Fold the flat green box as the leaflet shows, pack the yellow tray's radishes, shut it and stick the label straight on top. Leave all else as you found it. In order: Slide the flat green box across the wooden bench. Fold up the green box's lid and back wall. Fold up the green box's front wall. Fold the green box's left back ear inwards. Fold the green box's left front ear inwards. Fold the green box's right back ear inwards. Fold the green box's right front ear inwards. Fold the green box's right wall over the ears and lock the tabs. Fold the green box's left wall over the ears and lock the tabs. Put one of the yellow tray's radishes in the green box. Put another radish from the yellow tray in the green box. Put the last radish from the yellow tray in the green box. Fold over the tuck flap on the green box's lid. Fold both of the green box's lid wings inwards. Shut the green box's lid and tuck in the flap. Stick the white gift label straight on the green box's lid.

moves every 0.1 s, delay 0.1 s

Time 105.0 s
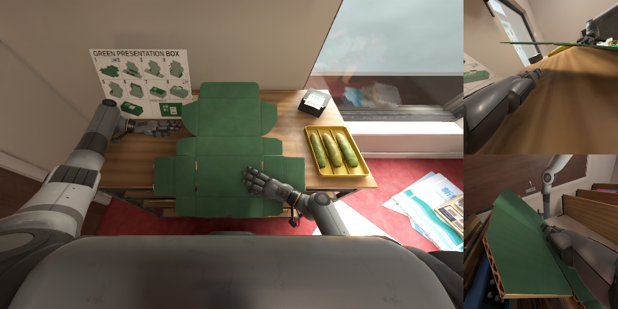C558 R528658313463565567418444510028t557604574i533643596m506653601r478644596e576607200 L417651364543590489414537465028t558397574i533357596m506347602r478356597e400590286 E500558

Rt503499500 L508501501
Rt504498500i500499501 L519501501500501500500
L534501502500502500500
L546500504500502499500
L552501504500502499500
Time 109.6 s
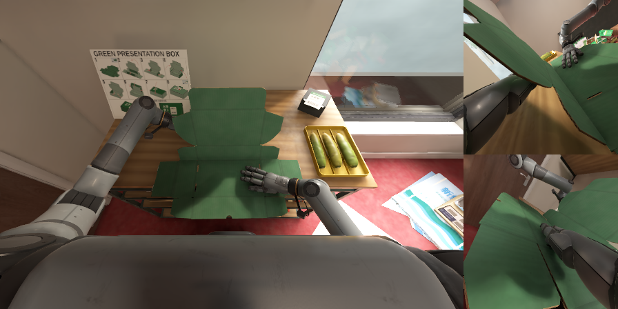C558 R528660306463593510418463543029t558603574i533642597m506654600r478646595e589606210 L458636352531595493405530490027t556396574i533357596m506347602r478356597e401600274 E500558

Rm500491510r502484515 L497495468503502514500t506502499
Ri500497503m500491510r502484515 L496499472502501516500
Ri499496504m500490510 L496502474501500517500
Ri500497502m500491509r502484515 L496503477500500517500t504502500
Ri500501499m500491509r502484515 L497507479499500516500
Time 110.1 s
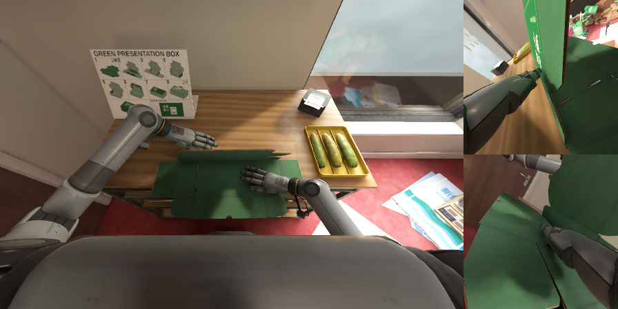C558 R528660306463592510418463543028t558603574i533642598m506653601r478645596e589606210 L455635336502600496400502492028t560397573i533357596m506347602r478356597e391597262 E500558

Rm500490510 L498509481499500515500
Ri500501499r502483515 L499512483499499512500t503502501
L499513487499500508500t499500501
Rr502483516 L500511491500500504500t500500501
L500511494500501503500t498499500
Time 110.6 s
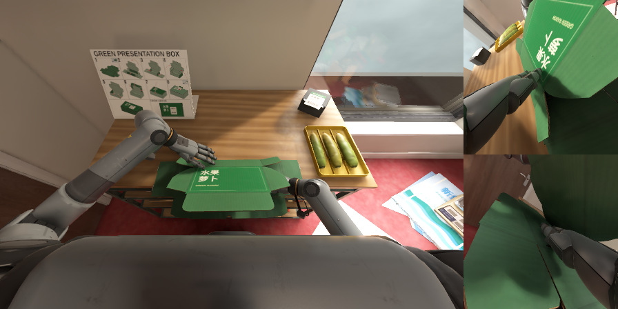C558 R528660306463593510418463543028t558603574i533643596m506653601r478645596e589606210 L453639327482598495402482490030t561398574i534356594m506347602r478356597e387595259 E500558

Lt501500500
L501509496t499500500
Rm500489510r502482516 L501508497i500502503
Lt498500501
Lt499500501i500503504
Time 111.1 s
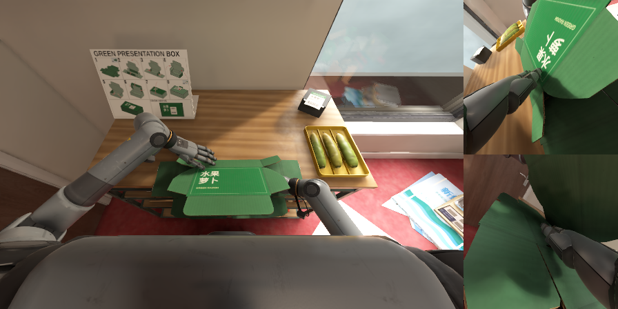C558 R528660306463592510418463543028t558603574i533643596m506653601r478645596e589606210 L453639326483598495402483489030t560398574i534355594m506347602r478356597e387595258 E500558

L501508497i499504505
Rm500489510 L501510497t499500500
L501511497t498499500i499505505
Rm500490510 Li499505506
L501510497i499506507
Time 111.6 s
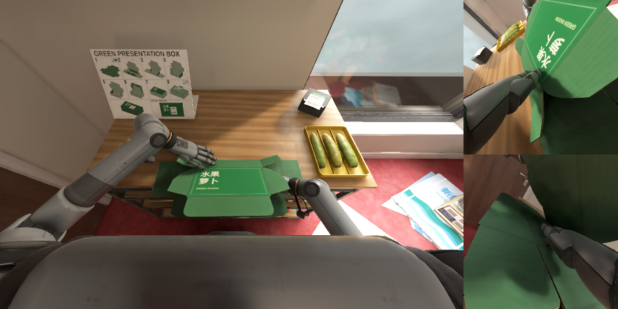C558 R528660306463593510418463543028t558603574i533643596m506652601r478644597e589606211 L453640326485599495402484489029t559397574i534355593m506347602r478356597e387595257 E500558

L501510497i499505507
Rr502482516 L501510497i499506508
Rm500489511 L502510497
L502511497i499508509
Li499509509
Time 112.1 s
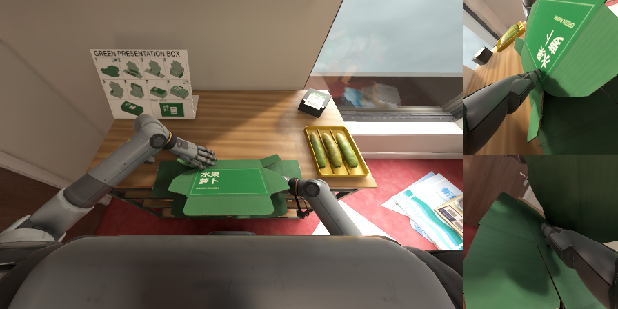C558 R528660306463593510418463543028t558603574i533643596m506652602r478644597e589606211 L454640326485599495402485489029t558397574i534355594m506347602r478356597e387595257 E500558

Rm500490511 L502511496
hold
L501511496i499508509
Rm500489511 Lt501500500
Rm500488511 L501512497
hold
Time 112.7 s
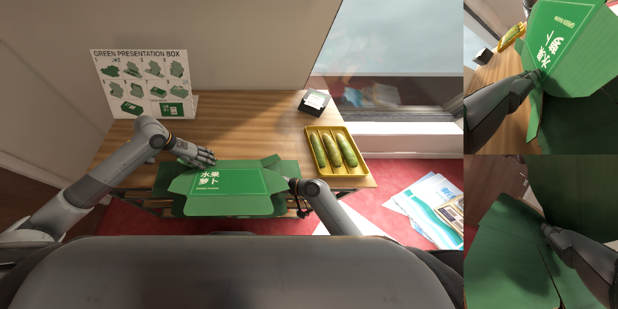C558 R528659306463592510418463543028t558603574i533643596m506653602r478644597e589606210 L454641326486599495402486489028t558396574i534355594m506347602r478356597e387595256 E500558

Rm500489510 Lt498500500i499509510
Rm500490509 L501512496t497499500
Li499510511
Lt495498500
Rm500490510 Lt500501500
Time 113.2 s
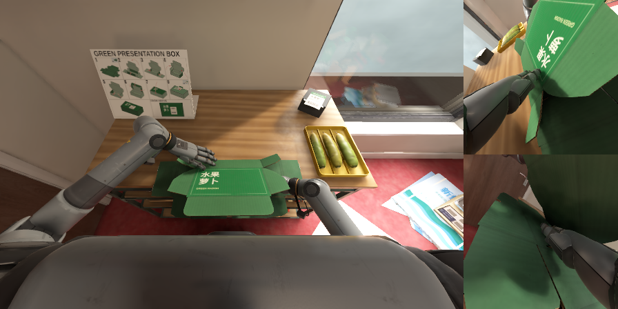C558 R528659306463593510418463543028t558603574i533643596m506652602r478644597e589606211 L454641326487599495402486489028t556396574i534355593m506347602r478356597e387595256 E500558

Lt502501500i499511512
Lt503501500
Rr502481516 Lt501500500i498512513
Lt502501500
Lt503501500i498513514
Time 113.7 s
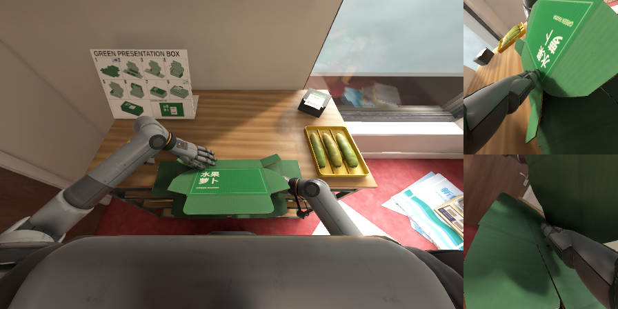C558 R528659306463593510418463543028t558603574i533643596m506652602r478644597e589606211 L454641326487599496402487488028t556396574i534355594m506347602r478356597e387595256 E500558

Lt503501500
Rm500491510 Lt503501500i498514514
Lt503501500i498513513
Rr502482516
Rm500492509 Li498514513
Lt503501500
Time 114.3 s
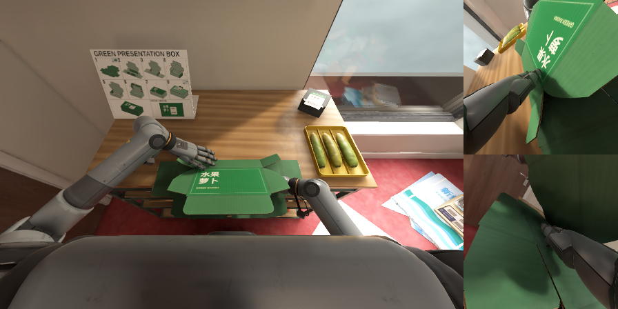C558 R528660306463593510418463543028t558603574i533643596m506653602r478644597e589606211 L454641326487599496402487488028t558397574i533357596m506347602r478356597e387595256 E500558

Rm500491509
Li498514514
Lt501501500
Rm500492508 Lt502501500
Lt501500500
